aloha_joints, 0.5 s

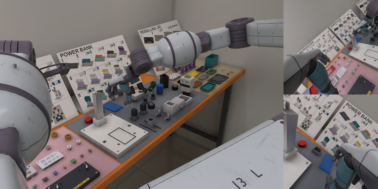R joints 107 28 -94 85 46 -60 63, 879 -30 38, 0 -2 -100, 99 11 0, 33, tips 23 21 138, 23 95 140, 9 54 93. L joints 98 75 -65 107 79 -60 12, 726 419 225, 0 0 -100, -94 34 0, 119, tips 22 14 152, 30 -130 154, 6 -130 154. Torso joints 406. Base. Camera 129 645 608, 59 -66 -47, -75 -66 -2
[1.717, 1.316, -1.131, 1.863, 1.382, -1.041, 0.207, 1.00, 0.022, 0.014, 0.152, 0.030, -0.130, 0.154, 0.006, -0.130, 0.154, 1.867, 0.496, -1.634, 1.481, 0.802, -1.042, 1.107, 0.28, 0.023, 0.021, 0.138, 0.023, 0.095, 0.140, 0.009, 0.054, 0.093, 0.406, 0.000, 0.000, 0.000]

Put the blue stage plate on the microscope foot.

[1.717, 1.316, -1.131, 1.863, 1.381, -1.042, 0.207, 1.00, 0.022, 0.014, 0.152, 0.030, -0.130, 0.154, 0.006, -0.130, 0.154, 1.899, 0.525, -1.663, 1.363, 1.312, -0.714, 0.211, 0.28, 0.022, 0.021, 0.138, 0.023, 0.096, 0.140, 0.009, 0.054, 0.093, 0.406, 0.000, 0.000, 0.000]
